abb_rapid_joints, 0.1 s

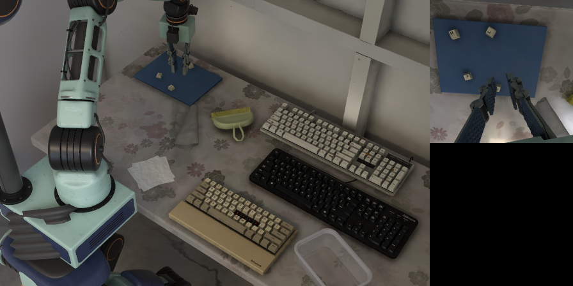R joints -34 47 -30 79 25 60 -19, 599 165 78, 2 1 -100, 33 -95 0, 23. Torso joints 252. Base. Camera -599 -873 1332, 56 42 -71, 60 -80 0
MoveAbsJ [-34.4,46.8,-29.6,78.9,24.8,59.5,-18.6], vmax, fine, tool0;
g_MoveTo 23.0;
Set_torso [252.2];
Set_base [0.0,0.0,0.0];

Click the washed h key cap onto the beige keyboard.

MoveAbsJ [-34.3,55.0,-29.3,63.9,26.6,65.1,-15.6], vmax, fine, tool0;
Set_base [-0.2,-0.2,0.0];
